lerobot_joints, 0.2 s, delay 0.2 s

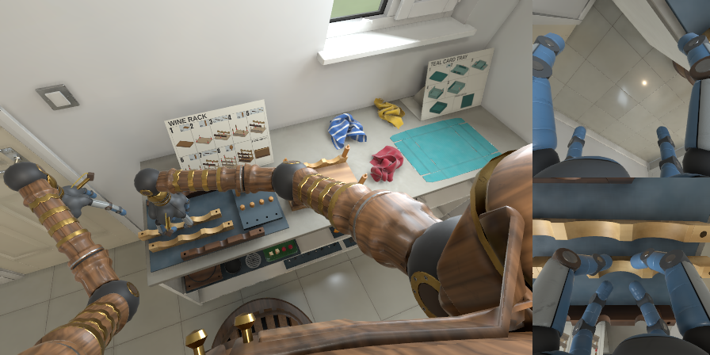R joints -1 48 -80 75 47 -87 27, 572 189 62, 0 0 -100, 69 72 -1, 45, tips 0 -32 179, 33 0 179, 0 32 179, -33 0 179. L joints 17 22 8 91 -3 -113 64, 638 481 124, 0 0 -100, 0 -100 0, 195, tips 0 110 179, 110 0 179, 0 -110 179, -110 0 179. Torso joints 549. Base. Head -18 56. Camera 106 -18 941, 53 -17 -83, -30 -95 0
{"right_j1.pos": -0.7, "right_j2.pos": 48.4, "right_j3.pos": -80.1, "right_j4.pos": 75.0, "right_j5.pos": 47.5, "right_j6.pos": -87.3, "right_j7.pos": 27.0, "right_grip.pos": 23, "right_thumb_x.pos": 0.0, "right_thumb_y.pos": -32.1, "right_thumb_z.pos": 178.7, "right_index_x.pos": 32.5, "right_index_y.pos": -0.1, "right_index_z.pos": 179.2, "right_middle_x.pos": -0.1, "right_middle_y.pos": 32.1, "right_middle_z.pos": 179.0, "right_ring_x.pos": -32.7, "right_ring_y.pos": -0.2, "right_ring_z.pos": 179.2, "left_j1.pos": 17.2, "left_j2.pos": 22.1, "left_j3.pos": 8.0, "left_j4.pos": 90.9, "left_j5.pos": -3.3, "left_j6.pos": -112.7, "left_j7.pos": 64.0, "left_grip.pos": 100, "left_thumb_x.pos": 0.0, "left_thumb_y.pos": 109.8, "left_thumb_z.pos": 178.8, "left_index_x.pos": 109.7, "left_index_y.pos": 0.0, "left_index_z.pos": 178.9, "left_middle_x.pos": 0.0, "left_middle_y.pos": -109.8, "left_middle_z.pos": 178.8, "left_ring_x.pos": -109.8, "left_ring_y.pos": 0.0, "left_ring_z.pos": 178.8, "t1.pos": 549.4, "forward.pos": 0.0, "left.pos": 0.0, "turn_left.pos": 0.0, "pan.pos": -17.6, "tilt.pos": 56.1}

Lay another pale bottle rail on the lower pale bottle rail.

{"right_j1.pos": -1.8, "right_j2.pos": 46.7, "right_j3.pos": -80.4, "right_j4.pos": 71.2, "right_j5.pos": 45.9, "right_j6.pos": -83.9, "right_j7.pos": 25.3, "right_grip.pos": 18, "right_thumb_x.pos": 0.0, "right_thumb_y.pos": -26.7, "right_thumb_z.pos": 178.8, "right_index_x.pos": 26.2, "right_index_y.pos": -0.2, "right_index_z.pos": 179.2, "right_middle_x.pos": -0.1, "right_middle_y.pos": 26.4, "right_middle_z.pos": 179.0, "right_ring_x.pos": -26.3, "right_ring_y.pos": -0.2, "right_ring_z.pos": 179.2, "left_j1.pos": 17.2, "left_j2.pos": 22.1, "left_j3.pos": 8.0, "left_j4.pos": 90.9, "left_j5.pos": -3.3, "left_j6.pos": -112.7, "left_j7.pos": 64.1, "left_grip.pos": 100, "left_thumb_x.pos": 0.0, "left_thumb_y.pos": 109.8, "left_thumb_z.pos": 178.8, "left_index_x.pos": 109.7, "left_index_y.pos": 0.0, "left_index_z.pos": 178.9, "left_middle_x.pos": 0.0, "left_middle_y.pos": -109.7, "left_middle_z.pos": 178.8, "left_ring_x.pos": -109.8, "left_ring_y.pos": 0.0, "left_ring_z.pos": 178.8, "t1.pos": 549.5, "forward.pos": -0.1, "left.pos": 0.0, "turn_left.pos": 0.0, "pan.pos": -17.6, "tilt.pos": 56.1}
